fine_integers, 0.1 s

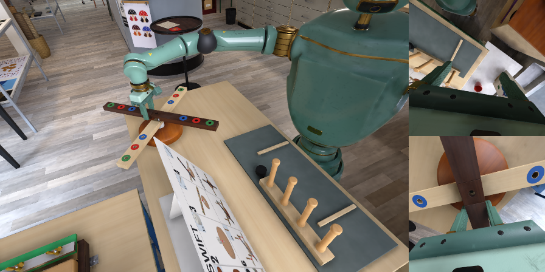R 613 -512 91, 0 0 -100, 89 45 0, 39. L 421 326 278, 0 0 -100, 0 100 0, 110. Base. Camera 918 186 625, -48 -55 -69, -72 69 -5
61276,-51204,9116,-16420,-26751,7,3944,42087,32570,27765,18,-31410,5,11000,0,0,0

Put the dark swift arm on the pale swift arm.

61234,-51208,8550,-16408,-26731,-12,3,42048,32597,27772,18,-31418,7,11000,-4,-18,0
